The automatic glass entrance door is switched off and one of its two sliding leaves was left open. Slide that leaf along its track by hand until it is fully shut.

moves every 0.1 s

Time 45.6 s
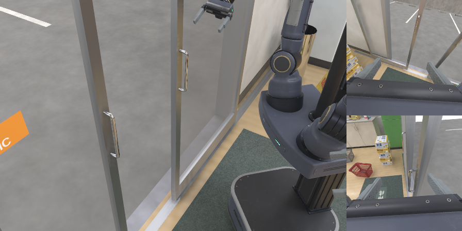C541 R530663583446543427418496558110e623612585 L595666390413542525526497596110e649612446

R500501500 L500501500500500500496
L495501503
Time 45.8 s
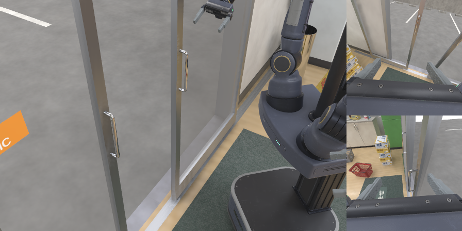C541 R530663583446543427418496558110e623612585 L595666389413542525526497596110e649612446

L486502508500500499492
L476503514499501498500
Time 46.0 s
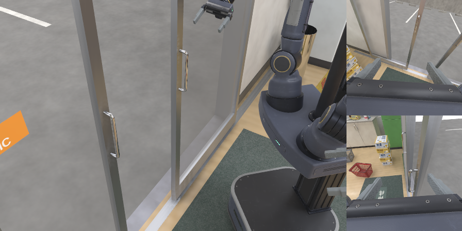C541 R530663582446543427418496558110e623612585 L592667391413542525526497596110e650612448

L469503518499501498489
L462504522499500498500
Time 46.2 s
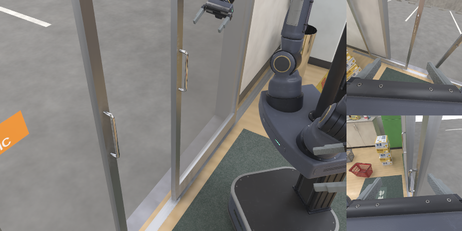C541 R530663583446543427418496558110e623612585 L583667395414544526527497596110e651612449

L456504525499500498485
L454505526498501497500
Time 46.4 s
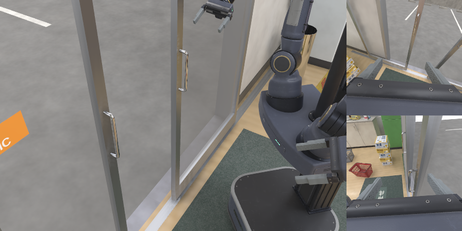C541 R530663583446543427418496558110e623612585 L573668401415546526528497596096e653612451

L454505525498501497488
L454505525499500498500
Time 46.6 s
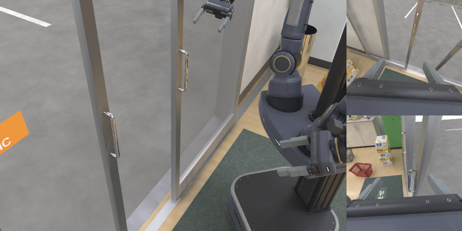C541 R530663583446543427418496558110e623612585 L566669405416548526528498596091e654612451

L453506526499500498496
L453506526499501497500
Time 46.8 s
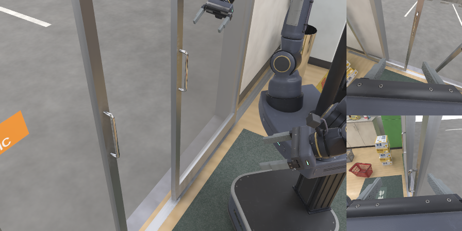C541 R530663583446543427418496558110e623612585 L556670410417549526528498596087e654612449

L452506526499501497496
L453506525498500498500
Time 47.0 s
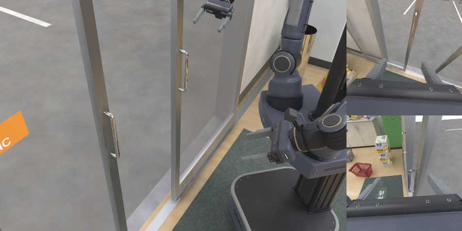C541 R530663583446543427418496558110e623612585 L543671417419552526529498596083e651613445

L454506524498500498497
L454506525499501498500
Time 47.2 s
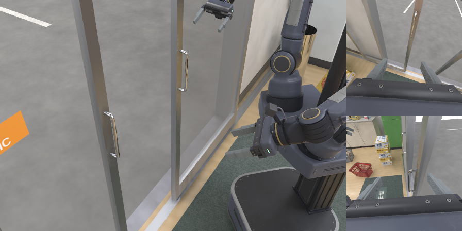C541 R530663583446543427418496558110e623612585 L533672422420554526530499595080e647613441

L453506525499501497496
L453507525499500497500
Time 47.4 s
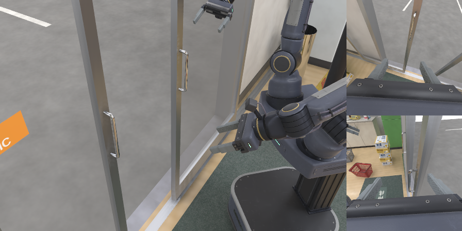C541 R530663583446543427418496558110e623612585 L526673426421555526530499595076e641614436

L453508525499500498496
L454508524499501498500
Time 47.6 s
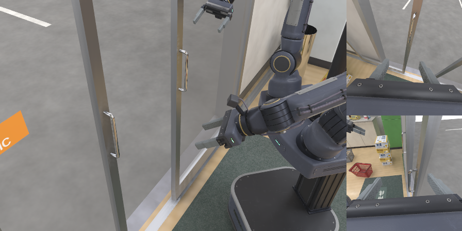C541 R530663583446543427418496558110e623612585 L513675433422557526531499595072e634616432

L453509525499501498496
L453509524498500497500
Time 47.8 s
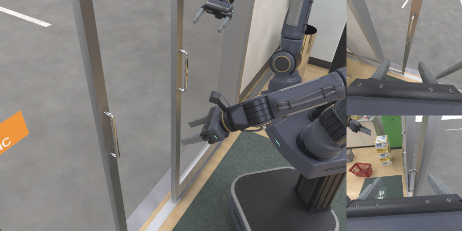C541 R530663583446543427418496558110e623612585 L503677438424559526532499595068e625618430

L453510525498500497496
L454510524499500498500
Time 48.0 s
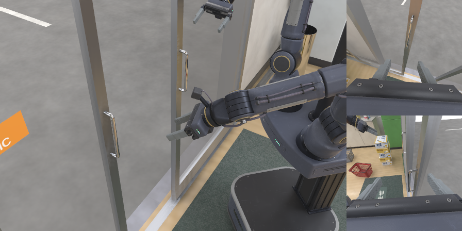C541 R530663583446543427418496558110e623612585 L493679443425561525532500595064e614620431

L454512523499501498496
L454513523499501498500
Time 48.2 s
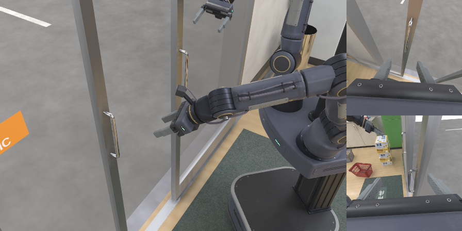C541 R530663583446543427418496558110e623612585 L483681448426563526533500594060e604623433

L454515523499500498497
L457516520499500498500
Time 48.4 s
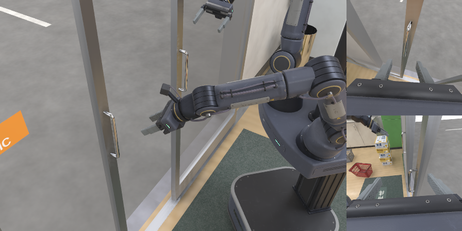C541 R530663583446543427419496558110e623612584 L473684453428564526533499594057e594627437

L463516516499500499496
L472515512
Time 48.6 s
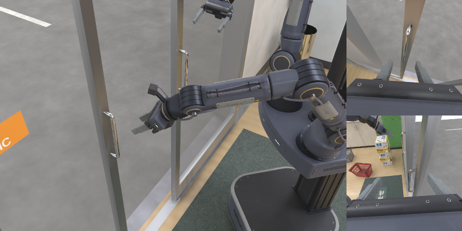C541 R530663583446543427418496558110e623612584 L466687456428565525533500594053e586632440

L480514508
L489509504
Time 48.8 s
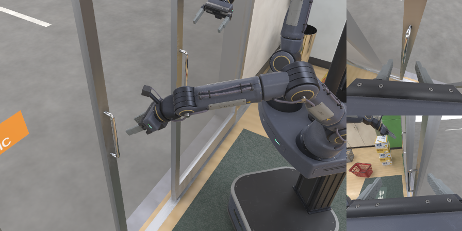C541 R530663583446543427418496558110e623612584 L462690458428565525533500594053e581635442

L496504501
hold
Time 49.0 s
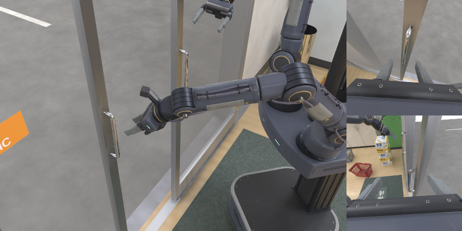C541 R530663583446543427418496558110e623612584 L461690458428565525533500594053e580636443

hold
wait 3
L502501499
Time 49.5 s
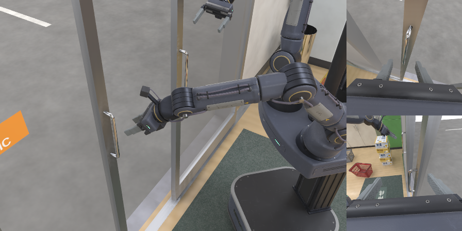C541 R530663583446543427418496558110e623612584 L461690458428565525533500594053e580636443

hold
L502500499
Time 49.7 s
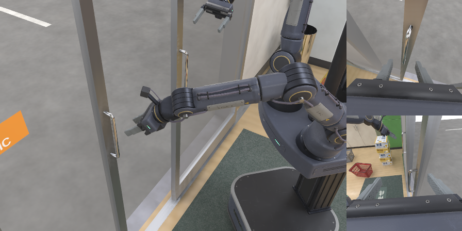C541 R530663583446543427418496558110e623612584 L461690458428565525533500594053e580636442

hold
hold
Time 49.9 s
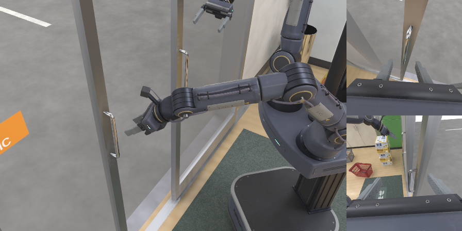C541 R530663583446543427418496558110e623612584 L461690458428565525533500594053e580636442

L494508503500500500494
L485516507500500500488
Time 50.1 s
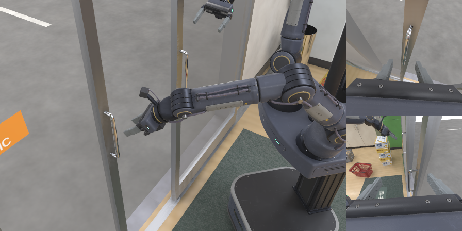C541 R530663583446543427418496558110e623612584 L459692458428565525533500594053e579637443

L475525511
L472528512500500501482
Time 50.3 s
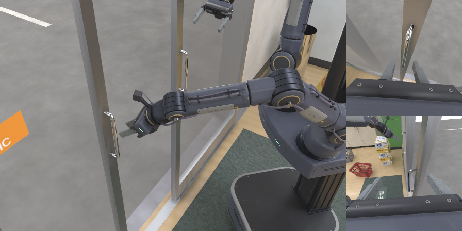C541 R530663583446543427418496558110e623612584 L455696460428565525533500594041e574642445

L474527511
L479520508
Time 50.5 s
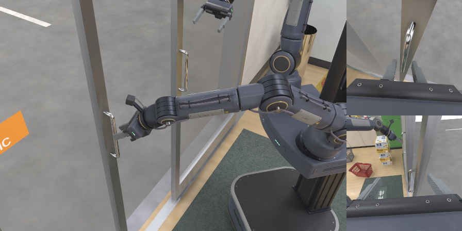C541 R530663583446543427418496558110e623612584 L448703463428564525533500594035e568648447

L485514506
L490510504
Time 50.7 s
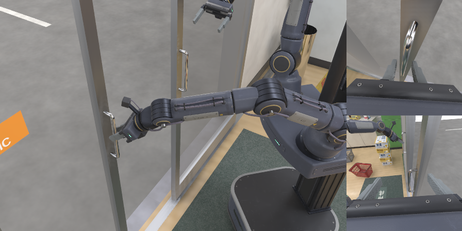C541 R530663583446543427418496558110e623612584 L445705464428564525533500594035e565653449

L495506502
hold
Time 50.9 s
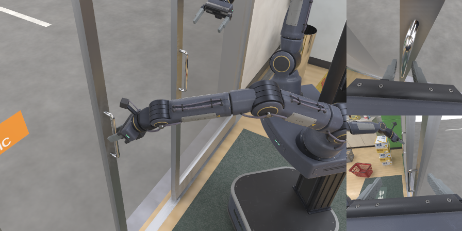C541 R530663583446543427418496558110e623612584 L444706465428564525533500594035e564655450

hold
L502500499500499500465
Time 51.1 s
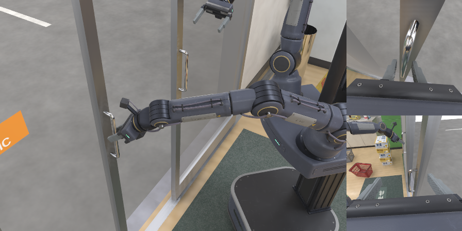C541 R530663583446543427418496558110e623612584 L444706465428564525533500594035e564655450

hold
L501500500500500500500
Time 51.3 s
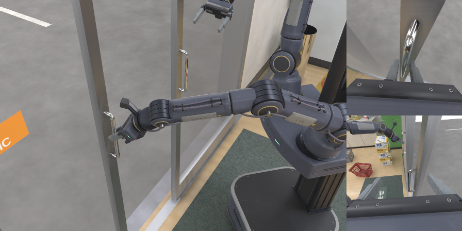C541 R530663583446543427418496558110e623612584 L444706465428564525532500595018e564655450

hold
hold
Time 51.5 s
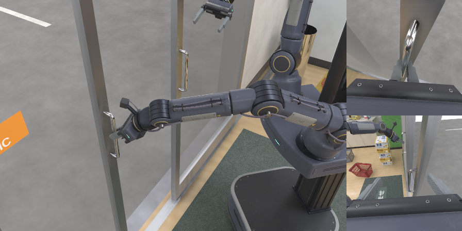C541 R530663583446543427418496558110e623612584 L444706465428564525532500595012e564655450

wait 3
L504500504
L508500510500501500500
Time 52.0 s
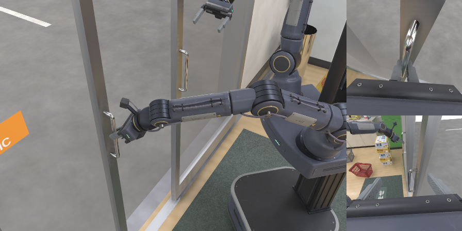C541 R530663583446543427418496558110e623612584 L444706465428564525532500595012e564655450

L514500519500502500500
L520500529e510482502
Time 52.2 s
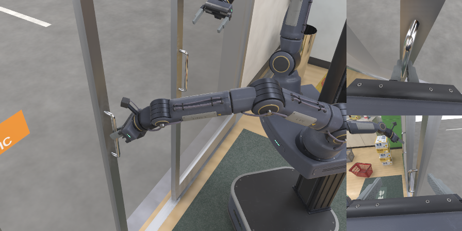C541 R530663582447543427418496558110e623612584 L445706466427564524532500595012e565653450

L527500538500504500500e512478505
L531500545500505499500e513477509
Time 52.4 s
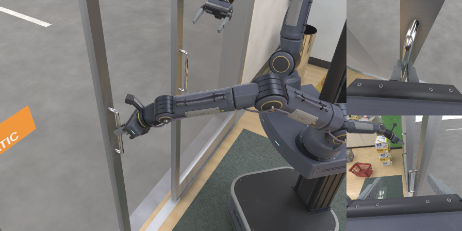C541 R530663582446543427418496558110e623612584 L448706471427564525532501595012e567648451

L534500550500506499500e514477514
L535500553500506498500e514478517
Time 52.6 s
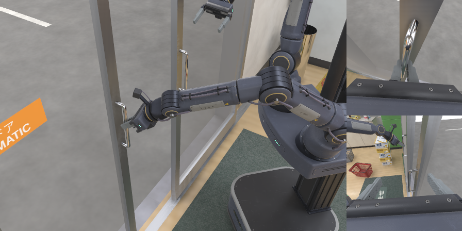C541 R530663583446543427419496558110e623612584 L454706480427563527535500594012e570644453

L536500553500506498500
L535500553500506498500
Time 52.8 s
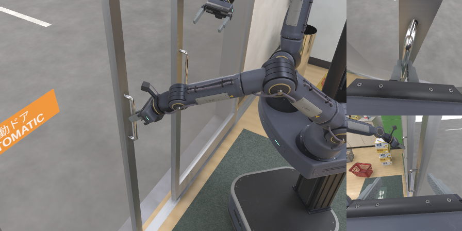C541 R530663583446543427418496558110e623612584 L460706490428563529537500593012e573639457

L535500552500506499500
L535500552500506499500e514484529
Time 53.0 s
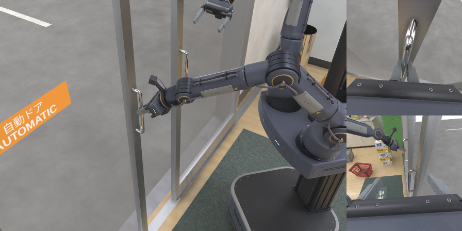C541 R530663583446543427418496558110e623612584 L466706499429563530539500592012e576635462

L535500552500506499500e515485533
L535500553500506498500
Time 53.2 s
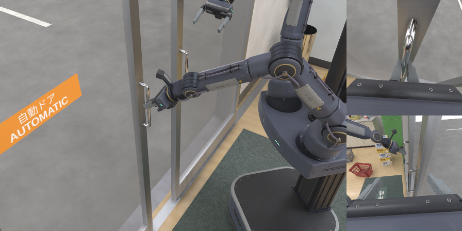C541 R530663583447543427418496558110e623612584 L472706508429563532541500591012e579632469

L535500553499506498500
L535500553499506499500
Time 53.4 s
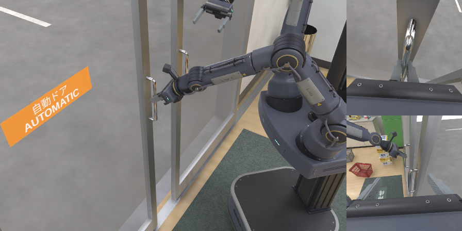C541 R530663582447543427418496558110e623612584 L478706518431564534544500590012e582630475

L535500552500506499500e518492534
L534500552500506499500e519494534
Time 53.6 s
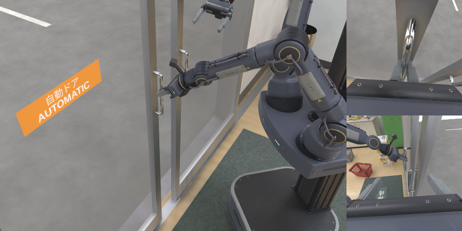C541 R530663583446543427418496558110e623612584 L484706527431564535546500589012e586628481

L532500549500505499500e518496531
L530500545500505499500e517497528
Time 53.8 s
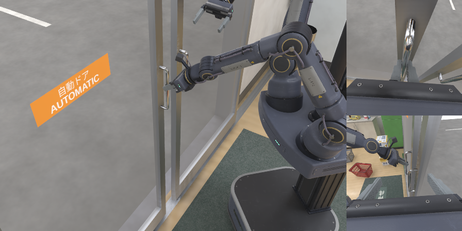C541 R530663583446543427418496558110e623612584 L488706534432564536547500588012e590627488

L526500539500505499500
L522500533500505500500
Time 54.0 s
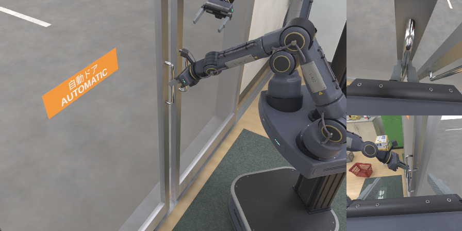C541 R530663583446543427418496558110e623611584 L495706544434564538550500587012e593627494

L518500527
L515500522500503500500
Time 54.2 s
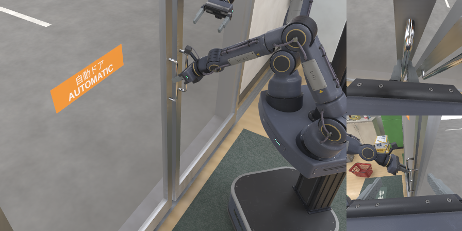C541 R530663583446543427418496558110e623611585 L498706550434564539551500586012e596627497

L512500518500503500500
L511500516
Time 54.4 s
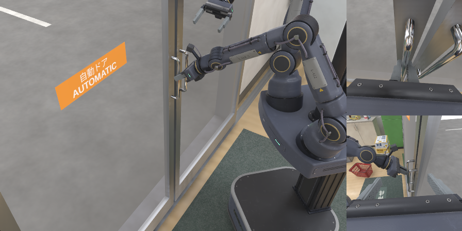C541 R530663583446543427418496558110e623611585 L500706553435564540552500586012e597627500

R502500500 L510500514
L509500513500503500500
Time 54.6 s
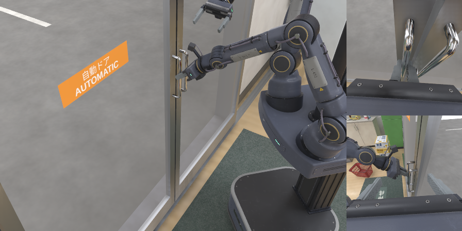C541 R530663583447543427418496558110e623611585 L501706555435564540552500585012e598627501

L507500510
hold
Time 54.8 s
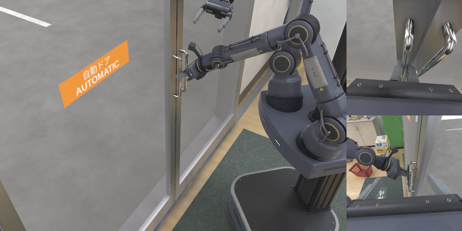C541 R530663583447543427418496558110e623611584 L501706555435564540552500585012e599627501

R502501500
hold
L506500508500502500510
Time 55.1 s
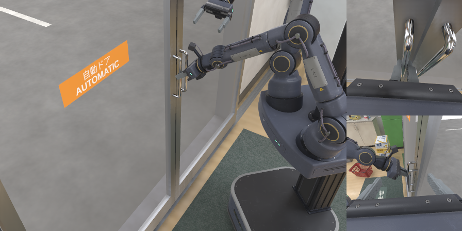C541 R530663583446543427418496558110e623611584 L501706555435564540552500585012e599627501

R501500500 L505501505
L504501502500502500523
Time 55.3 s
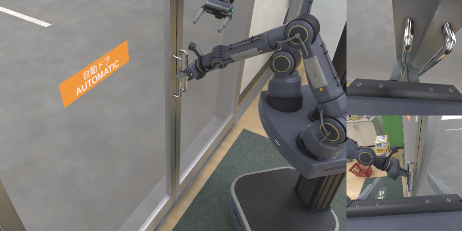C541 R530663583446543427419496558110e623611584 L502706556435564540553500585021e599627502

L501501498
L499501496
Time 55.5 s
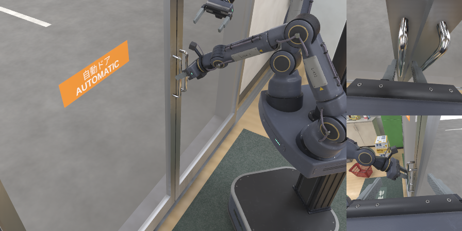C541 R531663583446543427419496558110e623611585 L502706556435564541553500585035e598627501

L500501497
R502501499 L501500497
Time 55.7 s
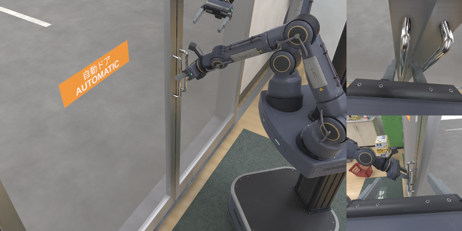C541 R530663583446543427418496558110e623611585 L502707556435564541553500585035e598627500

L507494494
L514488492
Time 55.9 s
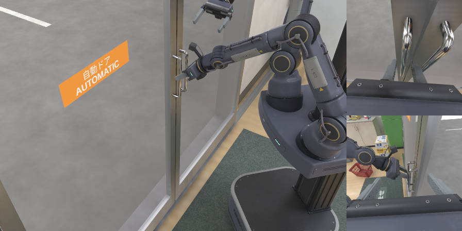C541 R530663583447543427418496558110e623611585 L503706555435565541553500585035e599626499

L520482488
L525479484500500500525
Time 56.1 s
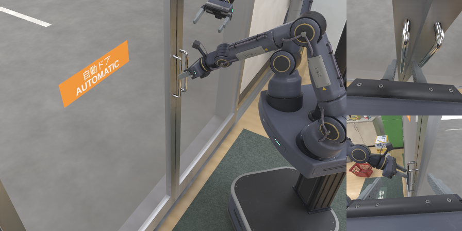C541 R530663583447543427418496558110e623611584 L505703553435564541554500584035e603623497

R501500499 L531477480
L535478477500500500540
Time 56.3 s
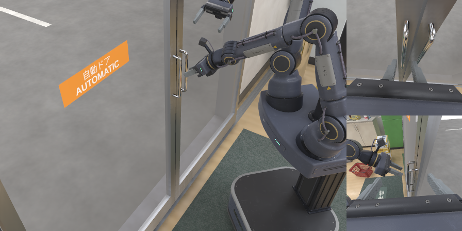C541 R530663583446543427418496558110e623611584 L513697548435564541554500584035e609618493

L535482477500500500540
L532487479500500500540
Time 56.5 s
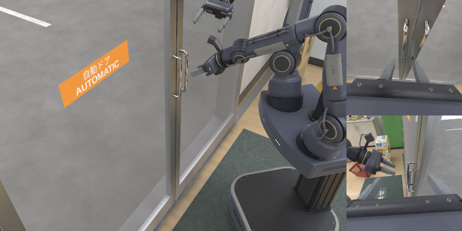C541 R530663583446543427418496558110e623611585 L520693544435564541554500584050e617614488

L526492483500500500540
L519494488500500500540
